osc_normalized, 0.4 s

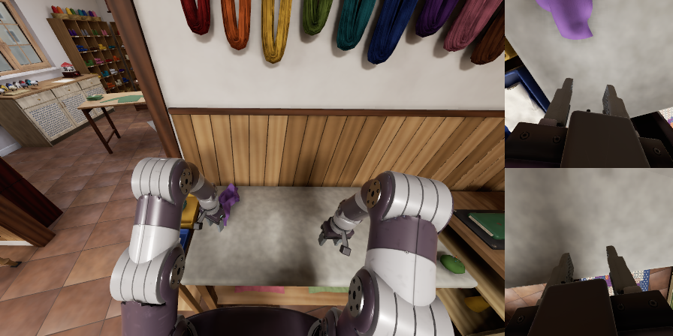R 386 -302 966, 8 1 -100, 0 -100 -1, 50. L 460 169 962, 3 -2 -100, -52 -85 0, 45. Base. Camera 40 11 1629, 78 0 -63, 0 -100 1

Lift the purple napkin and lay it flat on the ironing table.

[0.000, 0.000, 0.000, 0.000, 0.000, 0.000, -0.07, 0.158, -0.096, -0.046, -0.007, -0.012, -0.380, 0.03, 0.000, 0.000, 0.000]
